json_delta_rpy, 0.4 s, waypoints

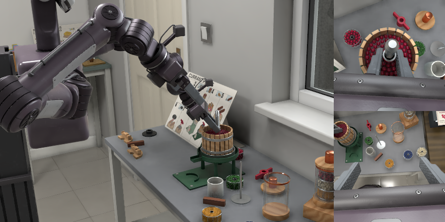R 351 -361 435, 63 14 -77, 13 -99 -7, 110. L 593 -18 179, 57 -25 -79, -40 -92 0, 24. Base. Camera -62 -1411 769, 30 90 -32, 94 -34 -5

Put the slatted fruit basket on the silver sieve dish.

{"right": {"position": {"x": -0.1, "y": 0.2, "z": 0.1}}, "left": {"position": {"x": 0.3, "y": -0.3, "z": -0.7}, "rotation": {"roll": 0.0, "pitch": 0.1, "yaw": 0.0}, "grip": 0.41}, "base": {"forward": 0.0, "left": -0.1, "turn_left": 0.0}}
